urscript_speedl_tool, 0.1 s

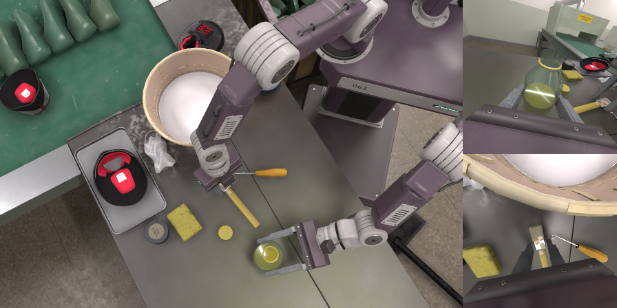R -25 1172 256, 11 98 -13, 77 0 63, 33. L 82 1139 68, -88 43 -22, -24 0 97, 70. Camera 1192, -1 96 28, 100 1 0

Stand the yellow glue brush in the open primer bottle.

speedl(in_tool([0.000, 0.000, 0.000, 0.00, 0.00, 0.00]), a=5) # right
rq_move(178) # right
speedl(in_tool([0.000, 0.000, 0.000, 0.00, 0.00, 0.00]), a=5) # left
rq_move(117) # left
